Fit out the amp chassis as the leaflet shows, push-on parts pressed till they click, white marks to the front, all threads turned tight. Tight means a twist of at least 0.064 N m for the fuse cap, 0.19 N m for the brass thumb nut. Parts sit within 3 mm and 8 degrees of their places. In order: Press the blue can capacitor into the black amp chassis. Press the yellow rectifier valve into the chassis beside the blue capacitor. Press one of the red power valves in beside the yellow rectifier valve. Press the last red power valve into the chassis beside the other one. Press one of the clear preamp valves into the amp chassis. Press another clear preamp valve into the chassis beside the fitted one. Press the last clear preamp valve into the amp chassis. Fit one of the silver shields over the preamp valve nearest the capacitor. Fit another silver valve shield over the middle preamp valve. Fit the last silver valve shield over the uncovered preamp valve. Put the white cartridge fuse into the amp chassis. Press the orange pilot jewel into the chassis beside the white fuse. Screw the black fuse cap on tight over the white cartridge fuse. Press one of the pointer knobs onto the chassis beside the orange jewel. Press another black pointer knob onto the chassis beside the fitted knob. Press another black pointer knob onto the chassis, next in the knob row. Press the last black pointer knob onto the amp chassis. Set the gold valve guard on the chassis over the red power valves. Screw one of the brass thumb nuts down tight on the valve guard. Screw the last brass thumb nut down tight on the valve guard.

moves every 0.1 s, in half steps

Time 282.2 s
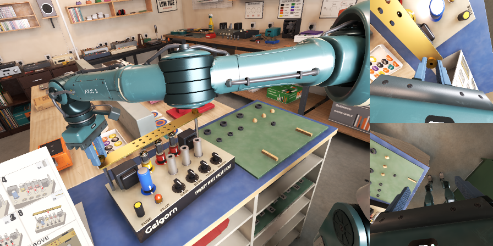C531 R656556438500600500598500478110e714514391 L430590360499600500480500402023e499526328

L504504494
hold
hold
L500500500500500500500
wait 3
L503502497499484498512
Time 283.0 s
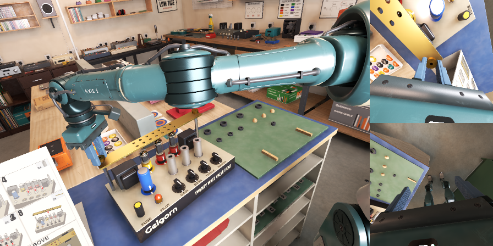C531 R656556438500600500598500478110e714514391 L430590360499600500480500402023e498526329

L504506494499464498500
L503504497499434498500
L502502499499408498500
L500500500502396499500
L500500500502394499500
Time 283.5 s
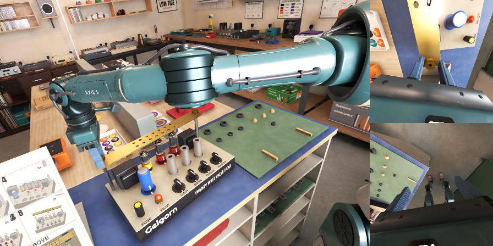C531 R656556438500600500598500478110e714514391 L430591359500600500542500409035e499526329

L500498500501392497500
L501500502499392498500e500490504
L500500500499394498500
L500500500502394499500
L500500500502392499500
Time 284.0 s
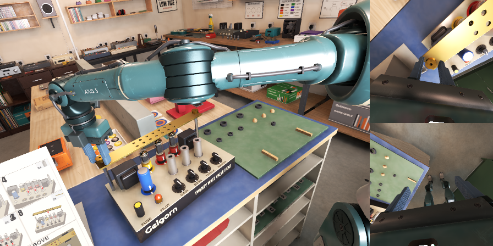C531 R656556438500600500598500478110e714514391 L430590359500600502599500484035e499524328

L500500500501392497500
L500500500501392497500
L498500501500394500500e501486502
L500498500500392500500
L500498500501392497500
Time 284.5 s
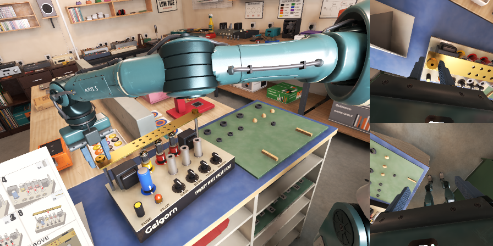C531 R656556438500600500598500478110e714514391 L430591359499600501568500573035e499522328

L498500501501392497500
L498500501502392499500
L501500502502392499500
L502498499502392499500e500484504
L500500500501394497500
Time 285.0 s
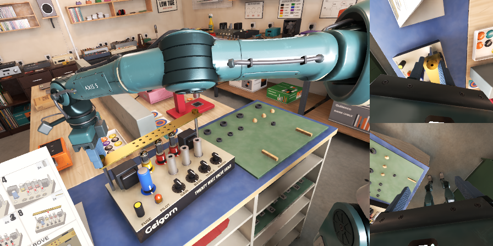C531 R656556437500600500598500478110e714514391 L430590359498600501477498597035e499519329

L500500500501392497500
L500500500502392499500
L500500500500392500500
L500500500502394499500
L501500502501394497500
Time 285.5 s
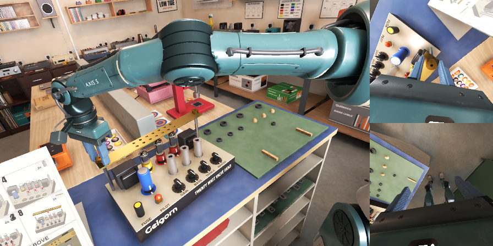C531 R656556438500600500598500478110e714514391 L430591359498600500407498536035e499517331

L500498500501392497500
L500500500502392499500e499486513
L500500500500392500500
L500500500499396498500
L499500503502414499500
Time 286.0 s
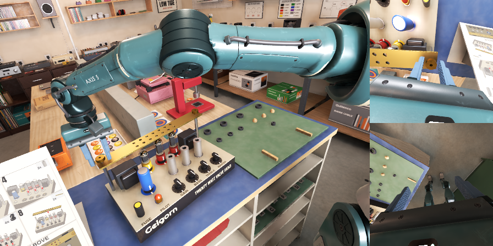C531 R656556438500600500598500478110e714514391 L430590359499600499418499442035e499515335

L500500500502438499478
L499498498500486500500
L500500500500536500500
L499500498499576503500
L499500498499596503500
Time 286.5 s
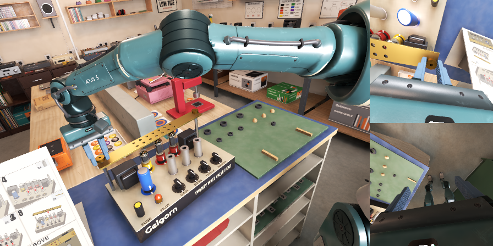C531 R656556438500600500598500478110e714514391 L430590359499600500417499444025e499515334

L499500498498604501500
L499500498498606501500
L499500498499606503500
L499500498499606503500e502502490
L499500498499606503500
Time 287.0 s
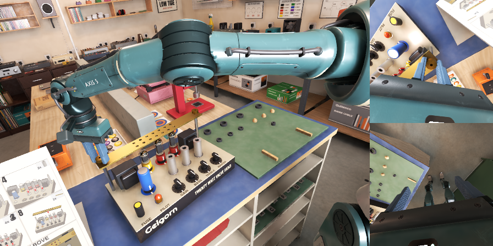C531 R656556438500600500598500478110e714514391 L430590359499600500406499535025e499517332

L499500498499606503500
L499500498499606503500
L499500498499606503500
L501500497499606503500
L501500497499604503500
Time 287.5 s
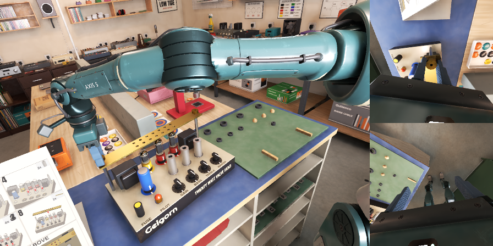C531 R656556438500600500598500478110e714514391 L430590360498600501476499597025e499520330

L501502497501604502500
L501502497500606500500
L501502497498606501500e500504500
L501502497498606501500
L500502496498608501500
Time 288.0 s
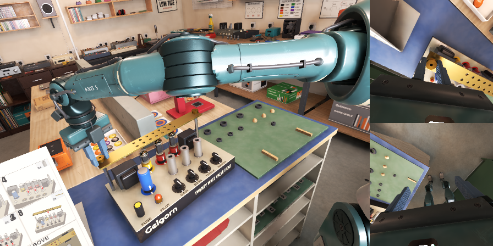C531 R656556438500600500598500478110e714514391 L430590360499600502566499575025e499522329

L500502496498606501500
L502502495499606503500
L502502495499606503500
L502502495498604501500
L501502497498604501500
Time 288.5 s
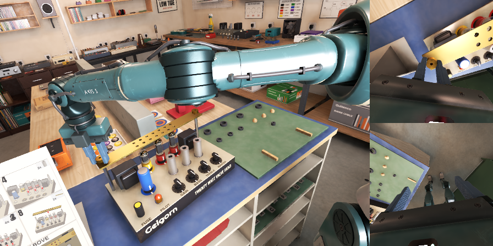C531 R656556438500600500598500478110e714514391 L430590359500600502599500489023e499525328

L502502499498606501500
L502502499498608501500
L504502498498608501500e501500502
L504502498499602503500
L506502498499578503500
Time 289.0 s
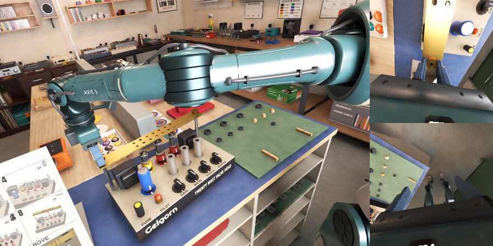C531 R656556438500600500598500478110e714514391 L430590360500600501549501413023e498526329

L506502498498552501500
L506502498499538498500
L505502496499536498500
L507502495497536499500
L507502495497536499500
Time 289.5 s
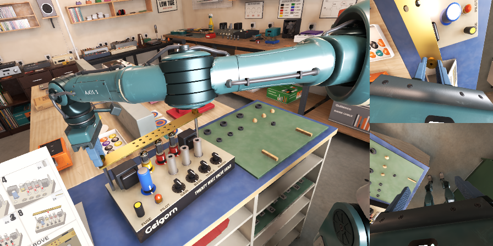C531 R656556438500600500598500478110e714514391 L429590360500600500511500401023e498526329

L507502495499544498500
L507502495499550498500
L507502495497534499500
hold
L506502493499502498500
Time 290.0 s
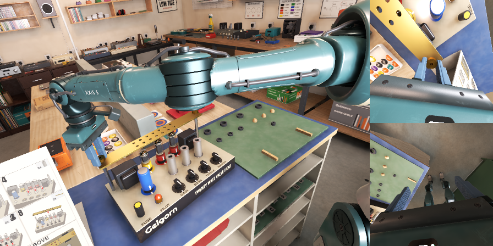C531 R656556438500600500598500478110e714514391 L429590360499600500480500402023e498527329

hold
hold
L502498499500500500500
hold
hold
hold
L500498500500500500500
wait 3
L502500499500496500512
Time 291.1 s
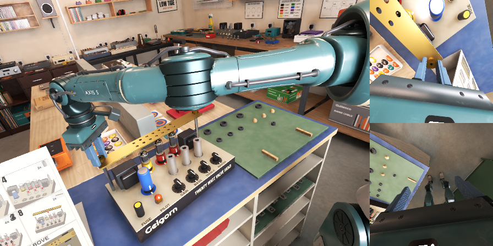C531 R656556438500600500598500478110e714514391 L429590360499600500479500402023e498527329

L503502497499482498500
L505502496499464498500
L504502498499434498500
L502502499500408500500
L500500500500396500500
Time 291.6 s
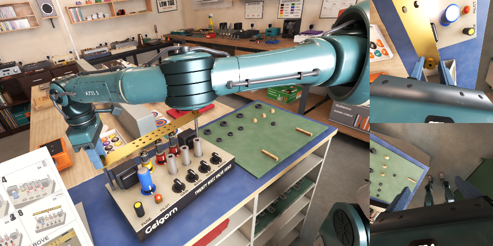C531 R656556438500600500598500478110e714514391 L430591359500600500523500403035e498527329

L500500500502392499500
L500500500502392499500
L500500500501392497500
L500500500501392497500
L500500500499392498500e502486504
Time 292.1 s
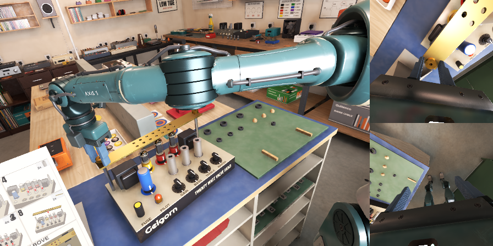C531 R656556438500600500598500478110e714514391 L430591359500600501594500465035e499526328

L500500500499392498500
L501498502500394500500
L500500500502394499500
L500500500502392499500
L498500501502392499500
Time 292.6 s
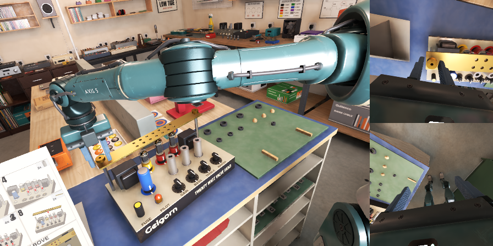C531 R656556438500600500598500478110e714514391 L430591359499600501581500559035e499524328

L498500501499392498500
L500500500499394498500
L501500502502392499500
L500498500502392499500
L499498498502392499500
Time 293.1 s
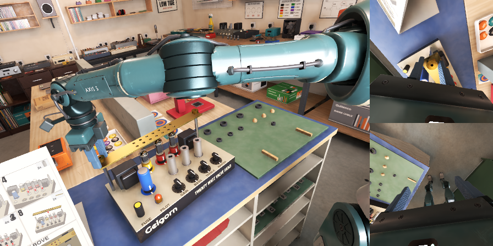C531 R656556438500600500598500478110e714514391 L430591359499600501496499600035e499522329

L500500500502394499500e499484507
L500500500502394499500
L500500500499392498500
L500500500501394497500
L500500500502392499500
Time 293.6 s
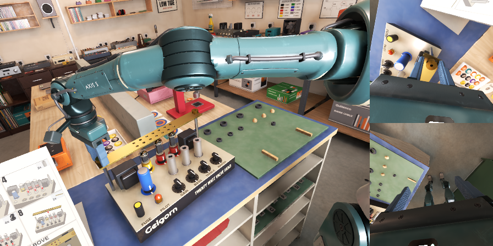C531 R656556438500600500598500478110e714514391 L430591359499600500415499553035e499519331

L500500500500392500500
L500498500500394500500
L501500502502394499500
L500500500502392499500
L500500500501394497500
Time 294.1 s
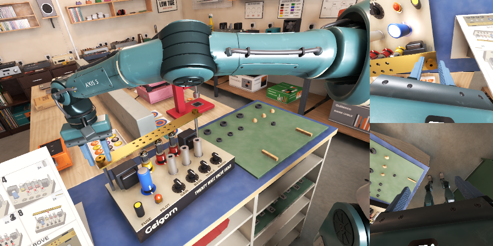C531 R656556438500600500598500478110e714514391 L430591359499600500409499459035e499517332

L500500500499412498500
L501500502500438500478
L500500500501486502500
L500500500500536500500
L499500498500576500500e500502500
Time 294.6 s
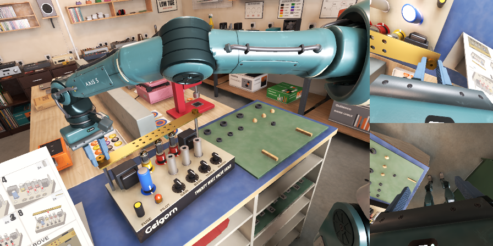C531 R656556438500600500598500478110e714514391 L430591359500600499427499432025e499517333

L499500498498596501500
L499500498499604503500
L499500498501604502500
L499500498499606503500
L499500498498606501500
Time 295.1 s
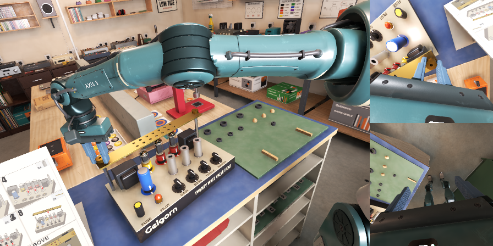C531 R656556438500600500598500478110e714514391 L430591360499600500401499517025e499519331

L499500498498606501500
L499500498499606503500
L499500498499604503500
L501500497499606503500
L501500497500606500500
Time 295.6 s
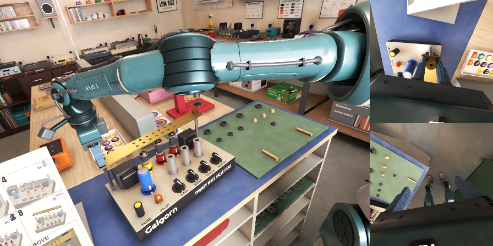C531 R656556438500600500598500478110e714514391 L430591360498600500458499591025e499521329

L501500497500606500500e501504497
L501500497498606501500
L501500497499606503500
L501500497498606501500
L501500497498606501500
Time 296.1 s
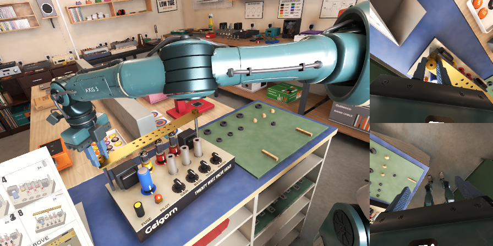C531 R656556438500600500598500478110e714514391 L430591360499600501550499586025e499523329

L502500495498606501500
L502500495498606501500
L502500495498604501500
L502500495498604501500
L502500495498606501500
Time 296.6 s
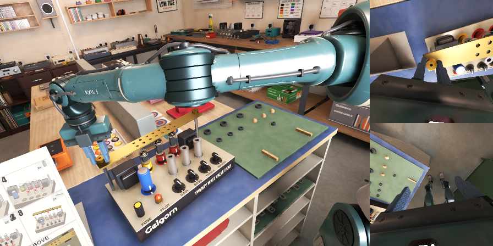C531 R656556438500600500598500478110e714514391 L430591360500600502600500508025e499526328

L500500496498606501500e502498504
L500500496499608503500
L500500496499608503500
L502500495499606503500
L502500495499606503500
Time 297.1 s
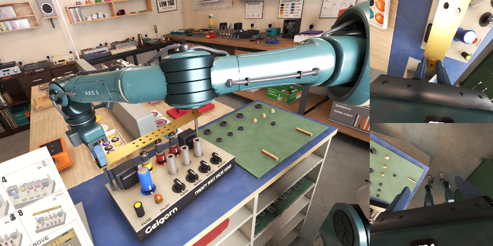C531 R656556438500600500598500478110e714514391 L430591360500600501563501423025e498527329

L502500495498606501500
L502500495498602501500
L500500496498586501500
L502500495498568501500
L502500495498538501500
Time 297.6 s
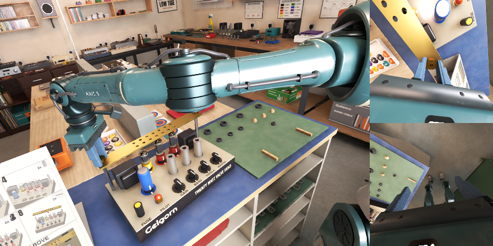C531 R656556438500600500598500478110e714514391 L430591360500600500486500401025e498528328

hold
hold
L500500500500500500500
hold
hold
hold
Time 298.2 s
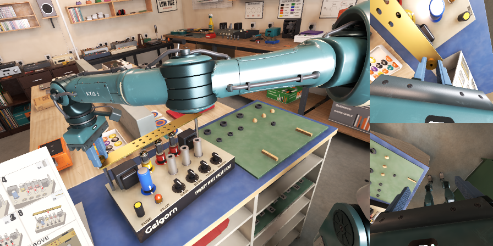C531 R656556438500600500598500478110e714514391 L430591360500600500480500402025e498528328

L501500497500484500511
L502502495499464498500
L502502495499432498500
L500502500500408500500
L500500500500394500500
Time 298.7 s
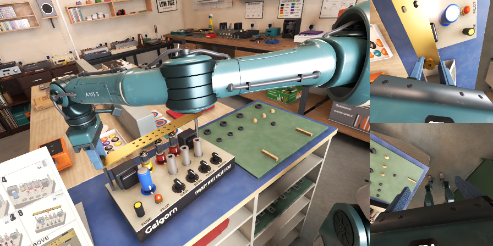C531 R656556438500600500598500478110e714514391 L430591359500600500524500403036e499528328

L500500500500394500500
L500500500502394499500
L501500502502392499500
L501500502499392498500
L498500501499392498500e498490510
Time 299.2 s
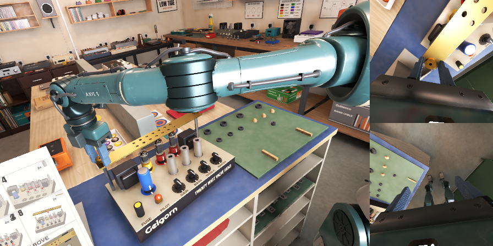C531 R656556437500600500598500478110e714514391 L430591359500600500594500466036e499527328

L498500501500392500500
L500498500500392500500
L500498500502394499500
L500500500502394499500
L500500500499392498500
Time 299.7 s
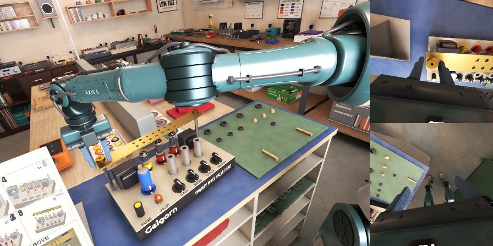C531 R656556438500600500598500478110e714514391 L430591359499600501581500559036e499525328

L500500500499392498500
L500500500500392500500
L500500500500394500500
L500500500502392499500
L501500502502392499500e498488505
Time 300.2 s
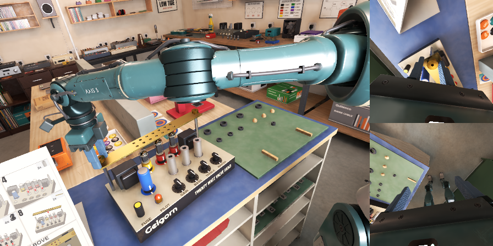C531 R656556438500600500598500478110e714514391 L430591359499600500497500600036e499524329

L500500500500392500500
L500500500500392500500
L500500500502394499500
L500500500502394499500
L501498502502394499500
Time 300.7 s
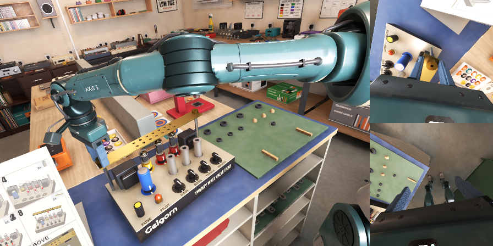C531 R656556438500600500598500478110e714514391 L430591359499600500416499553036e499521330

L500498500499392498500
L500500500499392498500
L500502500500392500500
L500500500500394500500e499486509
L500498500502396499500
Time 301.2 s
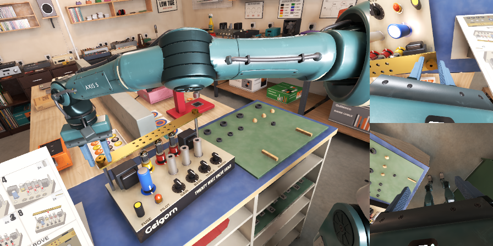C531 R656556438500600500598500478110e714514391 L430591359500600499408499460036e499519332

L498498501500410500500
L500500500500438500478
L500500500500488500500
L500500500500536500500
L499500498500574500500
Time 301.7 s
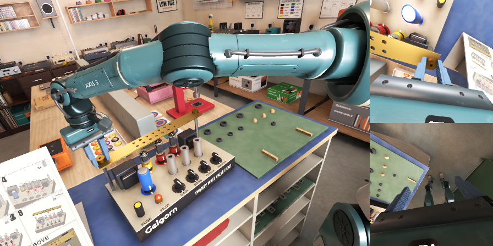C531 R656556438500600500598500478110e714514391 L430591359500600500427500432025e499518332

L499500498500596500500
L499500498499604503500
L499500498499606503500
L499500498500606500500
L499500498500606500500
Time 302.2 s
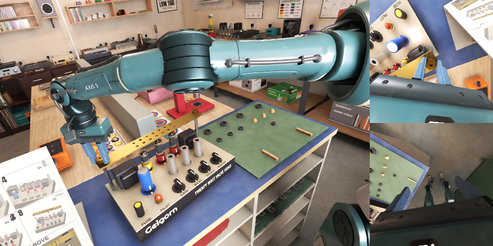C531 R656556438500600500598500478110e714514391 L430591359500600500402500517025e499521331

L501500497501606502500
L501500497501606502500
L501500497498604501500e501502497
L501500497498606501500
L501500497498608501500
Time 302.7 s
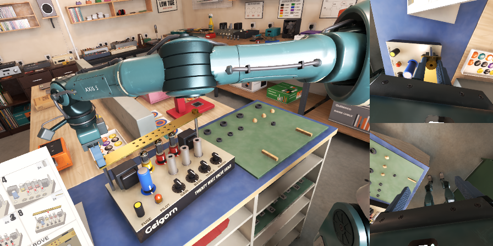C531 R656556438500600500598500478110e714514391 L430591360499600500458499591025e499523330

L503500497500606500500
L503500497500606500500
L503502497500604500500
L502502495498606501500
L502502495498606501500
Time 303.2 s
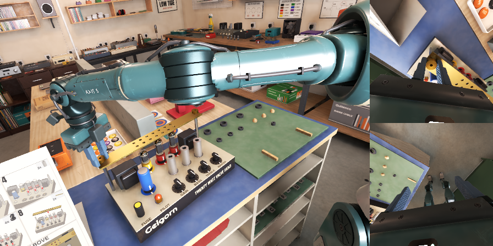C531 R656556438500600500598500478110e714514391 L430591360499600501551499586025e499525329

L502502495498606501500
L502502495498606501500
L502502495498606501500
L502502495498606501500e502498499
L501502493498606501500
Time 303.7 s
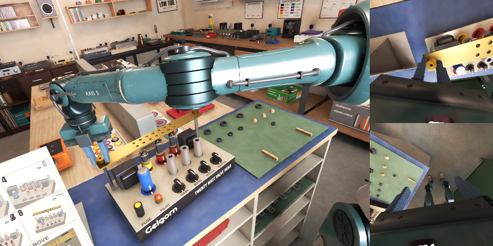C531 R656556438500600500598500478110e714514391 L430591360500600501600500508025e498526329

L501502493498606501500
L501502493498604501500
L501502493499606503500
L501502493499606503500
L501502493499606503500
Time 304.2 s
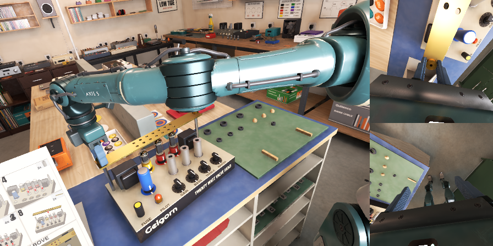C531 R656556438500600500598500478110e714514391 L430591360500600501564500423025e498528329

L500502494498606501500
L500502494498602501500
L500502494498588501500
L500502494498568501500
L500502494498538501500
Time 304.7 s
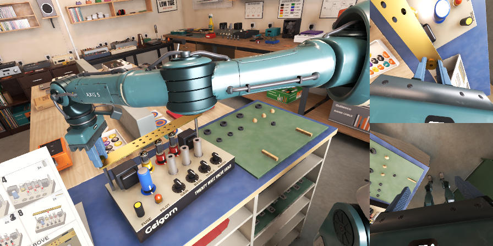C531 R656556438500600500598500478110e714514391 L430591360500600500486500401025e498529328

hold
hold
hold
L500500500500500500500
hold
hold
hold
L500500500500500500500
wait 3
L501502497500482500511
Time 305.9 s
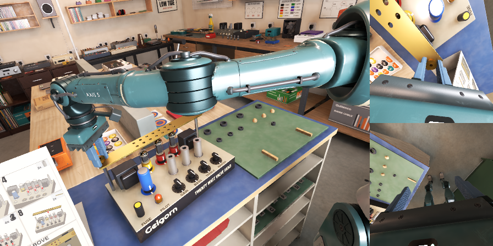C531 R656556438500600500598500478110e714514391 L430591360500600500479500402025e498529328

L500502496500462500500
L500502496499432498500
L499502498499404498500
L501502502499392498500
L501502502500388500500
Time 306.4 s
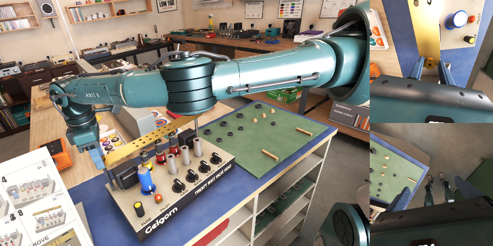C531 R656556438500600500598500478110e714514391 L430591359500600500544500410036e498529328

L501502502500390500500
L501502502502388499500
L501502502501388497500
L501502502501388497500
L501502502499388498500e500490504
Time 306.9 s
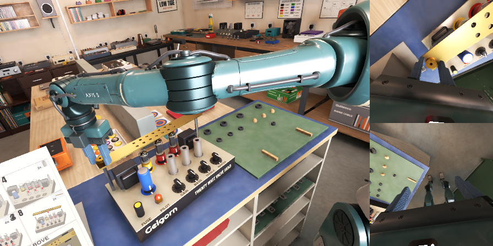C531 R656556437500600500598500478110e714514391 L430591359500600500599500489036e498528328

L500502500500388500500
L498500496500388500500
L498500496501388497500
L500500500501388497500
L501500502499388498500
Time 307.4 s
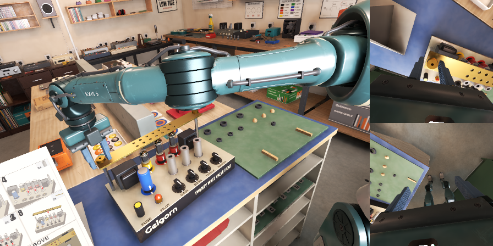C531 R656556437500600500598500478110e714514391 L430591359500600501562499579036e499526328

L500500500500388500500
L501500502502388499500
L503500507502388499500
L508500510501392497500
L516500513502408495500
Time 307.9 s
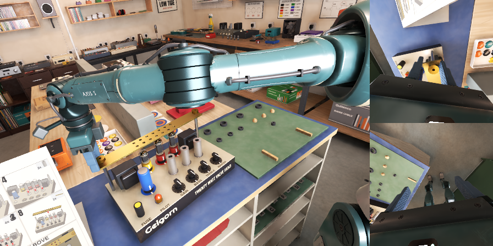C531 R655556437500600500598500478110e714514391 L429591358498600500467499595036e499525328

L510502509503432497478e500492504
L501500497502484499500
L497500497500534500500
L499500498500572500500
L501502497500592500500
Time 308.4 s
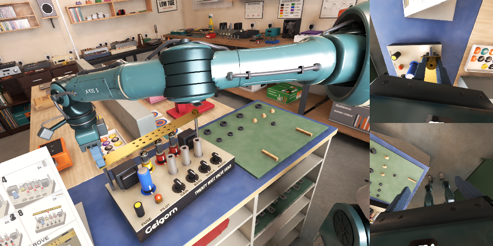C531 R656556438500600500598500478110e714514391 L430591360499600501466499594024e499524329

L503502497500598500500
L503502497500600500500
L503502497500602500500
L503502497498600501500
L502502495498602501500
